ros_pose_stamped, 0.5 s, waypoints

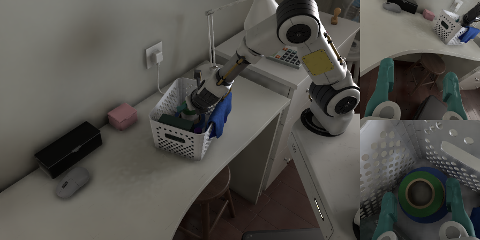R 437 -361 837, 25 -59 -77, -92 -39 0, 72. L 418 264 890, 41 -87 -27, -87 -47 17, 72. Camera 514 505 1572, -3 -73 -68, -100 5 0
right_pose: {position: {x: 0.4374, y: -0.3608, z: 0.8373}, orientation: {x: 0.782, y: -0.521, z: 0.284, w: 0.190}}
right_gripper: {position: 0.0715}
left_pose: {position: {x: 0.4182, y: 0.2641, z: 0.8900}, orientation: {x: 0.710, y: -0.365, z: 0.479, w: 0.366}}
left_gripper: {position: 0.0720}

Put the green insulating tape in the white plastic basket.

right_pose: {position: {x: 0.4111, y: -0.3483, z: 0.9392}, orientation: {x: 0.812, y: -0.472, z: 0.296, w: 0.173}}
left_pose: {position: {x: 0.4183, y: 0.2640, z: 0.8900}, orientation: {x: 0.709, y: -0.365, z: 0.479, w: 0.366}}
